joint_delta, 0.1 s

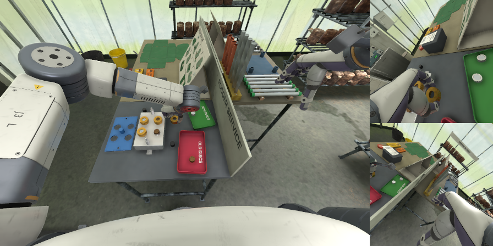R joints 98 89 -63 132 -92 89 -137, 398 -345 311, 0 0 -100, 100 0 0, 96, tips 15 -12 123, 21 106 124, 4 106 125, -13 107 122, -28 104 102. L joints 99 5 -115 94 69 -89 132, 536 -2 70, -1 0 -100, -77 -63 1, 34, tips 15 -21 124, 24 -68 125, 6 -71 125, -10 -43 56, -22 -42 51. Torso joints 632. Base. Head -6 52. Camera 125 -8 556, 61 -6 -79, -10 -99 0

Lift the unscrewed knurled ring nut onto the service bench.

R500500500500500499500500 L467482473468427582421485t501481496i498510497m500512496r500501500l501500500 B500500500
